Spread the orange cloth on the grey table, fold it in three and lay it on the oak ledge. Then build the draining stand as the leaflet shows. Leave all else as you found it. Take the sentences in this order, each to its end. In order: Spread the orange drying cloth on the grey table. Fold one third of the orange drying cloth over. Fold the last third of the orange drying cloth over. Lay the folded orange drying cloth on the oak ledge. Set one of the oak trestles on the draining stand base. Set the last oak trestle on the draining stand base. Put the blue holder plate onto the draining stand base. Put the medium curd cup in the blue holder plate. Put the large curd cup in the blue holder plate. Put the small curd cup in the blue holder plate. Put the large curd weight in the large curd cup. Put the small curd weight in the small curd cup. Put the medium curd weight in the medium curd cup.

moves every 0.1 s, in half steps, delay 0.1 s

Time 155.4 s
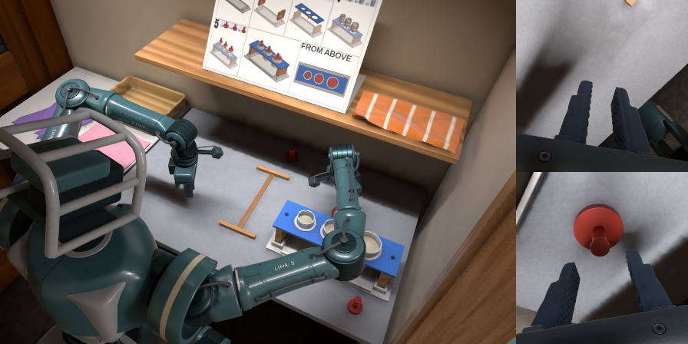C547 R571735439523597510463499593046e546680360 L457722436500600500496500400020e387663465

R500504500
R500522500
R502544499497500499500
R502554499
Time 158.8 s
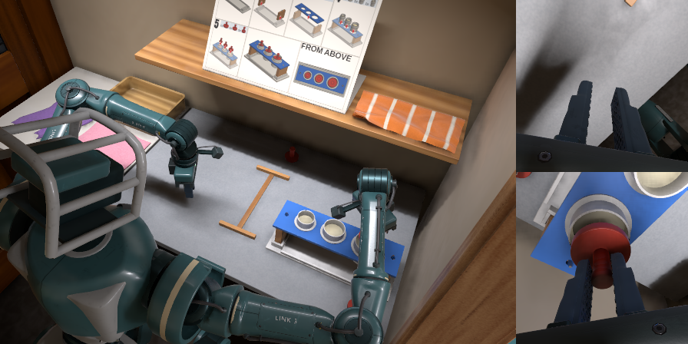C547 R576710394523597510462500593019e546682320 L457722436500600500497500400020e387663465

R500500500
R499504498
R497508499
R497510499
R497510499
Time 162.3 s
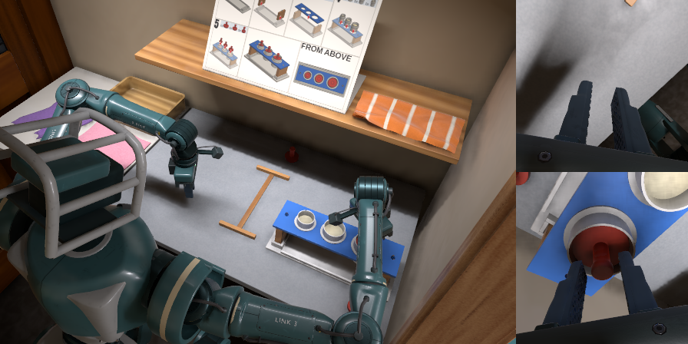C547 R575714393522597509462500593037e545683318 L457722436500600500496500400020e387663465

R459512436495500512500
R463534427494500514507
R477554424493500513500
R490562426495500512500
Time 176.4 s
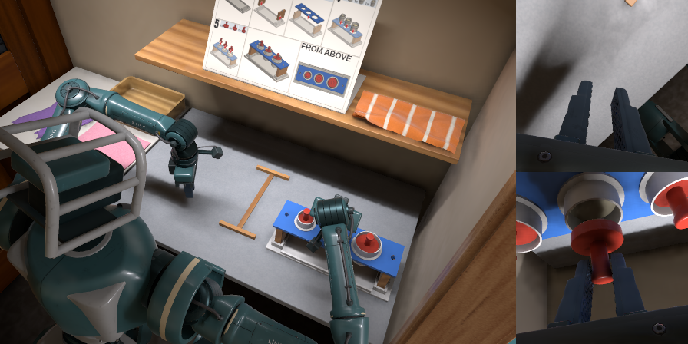C547 R556709406529577557411499546019e540691304 L457722436500600500496500400020e387663465

R499508498
R497510499
R496510497
R497510499
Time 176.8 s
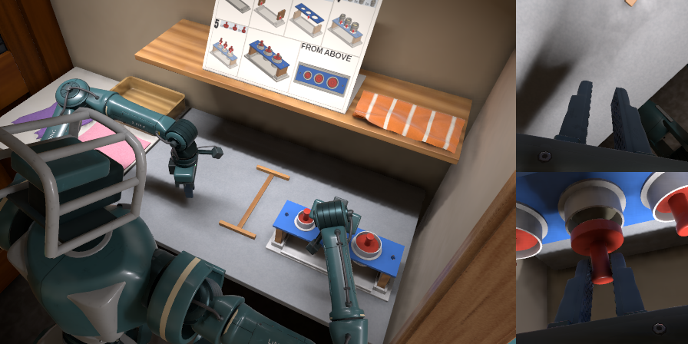C547 R556711406529577557411499546019e539691304 L457722436500600500496500400020e387663465

R499510498
R500510500
R500510500
R500510500
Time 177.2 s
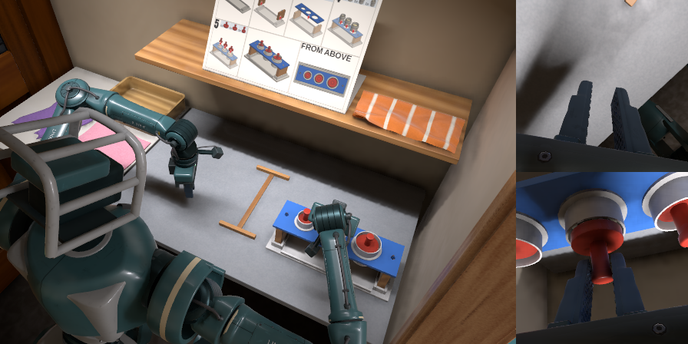C547 R556713406529577557411499546019e539692303 L457722436500600500496500400020e387663465

R500510500
R499510498
R499510498
R499510498
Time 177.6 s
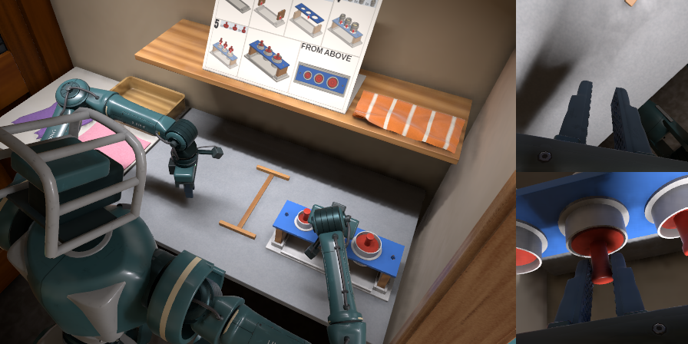C547 R556716406529577557411499546019e539692302 L457722436500600500496500400020e387663465

R498510501
R498506501
R500502500
R500502500501500502500
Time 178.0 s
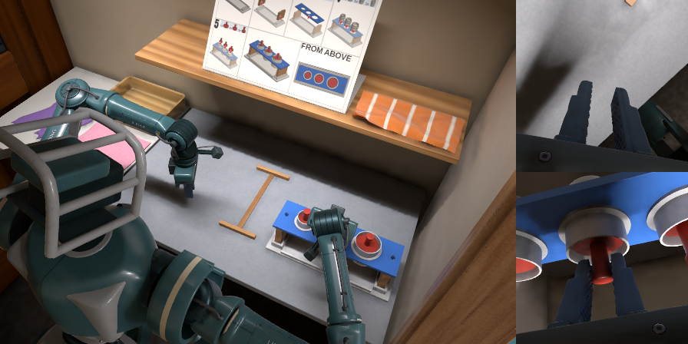C547 R556717406529577557411500546019e538692302 L457722436500600500496500400020e387663465

hold
hold
R500500500500500500500
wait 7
R500500500500500500513
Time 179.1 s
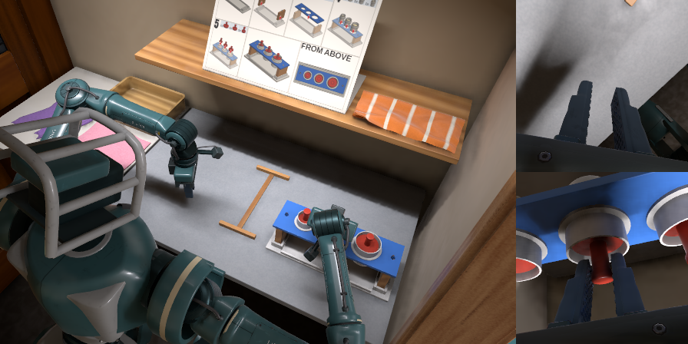C547 R556717406529577557411499546019e538692302 L457722436500600500496500400020e387663465

hold
hold
hold
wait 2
R500476500
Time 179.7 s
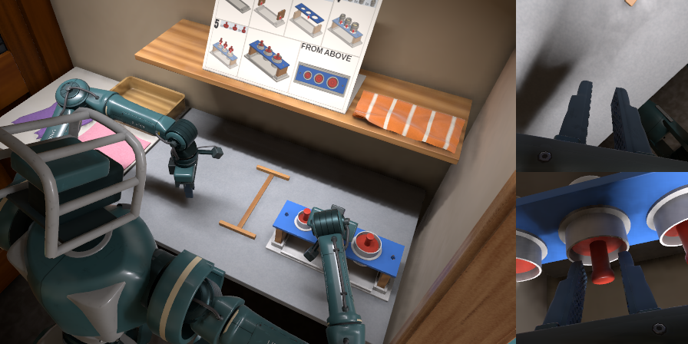C547 R556717406529577557411499546032e538692302 L457722436500600500496500400020e387663465

R495458496498500501500
R477474474489500506500
R457506450479500511500
R444526435470502516500
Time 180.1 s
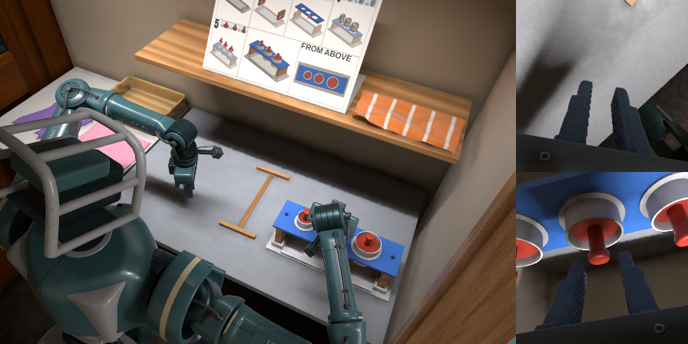C547 R553713402527580553411499546032e538692302 L457722436500600500496500400020e387663465

R442530434468502517500
R442526438466500516500
R444520442466500516500
R446516445467500518500
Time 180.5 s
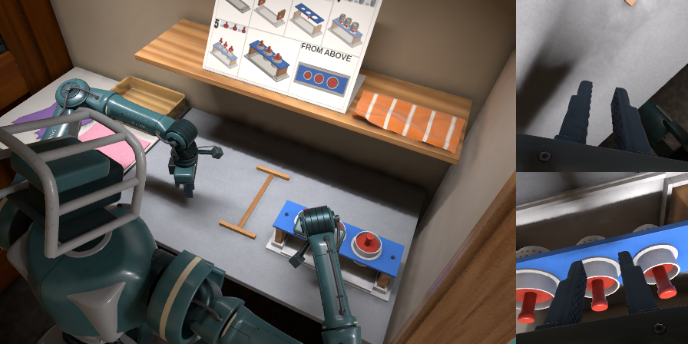C547 R541718389517593534412499547032e538692301 L457722436500600500496500400020e387663465

R446514445467500518500
R446518445467500518500
R449524448467500515500
R458526457474500514500
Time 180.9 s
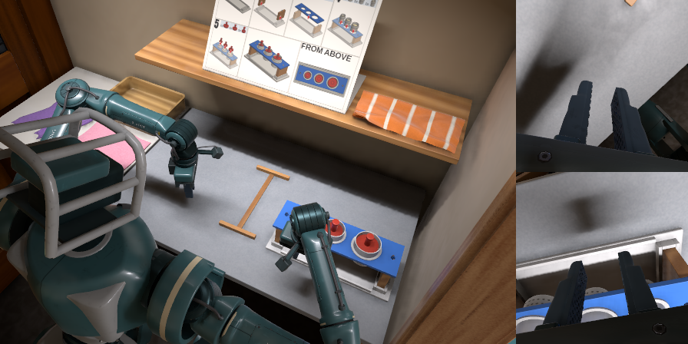C547 R530721378505599512412499547032e539691302 L457722436500600500496500400020e387663465

R471522468481500510500
R485514481489500506500
hold
hold
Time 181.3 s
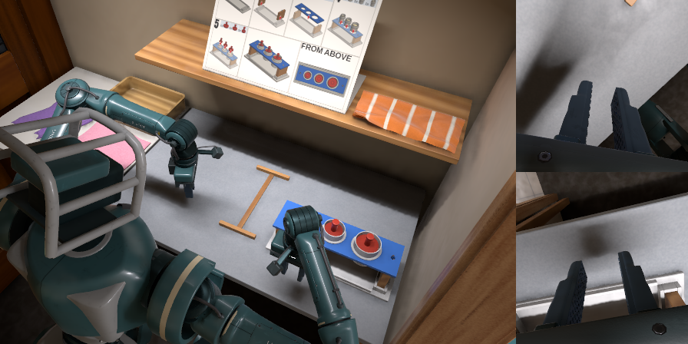C547 R524725373500600500412500547032e538691302 L457722436500600500496500400020e387663465

hold
hold
hold
hold
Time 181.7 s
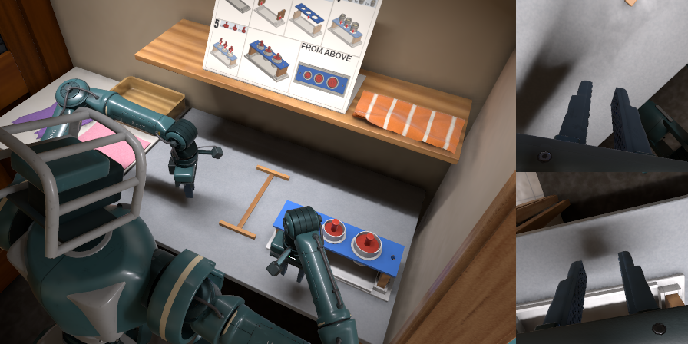C547 R524725373500600500412500547032e539691302 L457722436500600500496500400020e387663465

hold
hold
hold
hold
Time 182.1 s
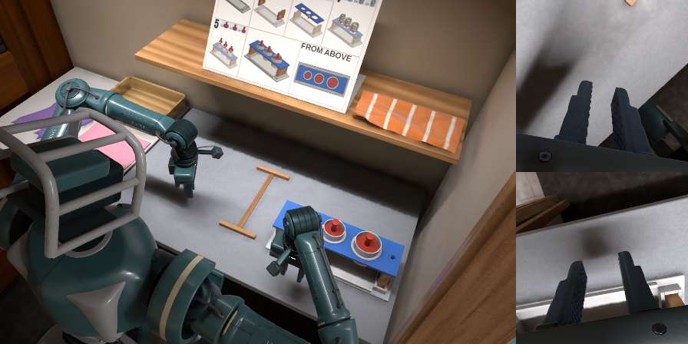C547 R524725373500600500412500547032e539691302 L457722436500600500496500400020e387663465

done
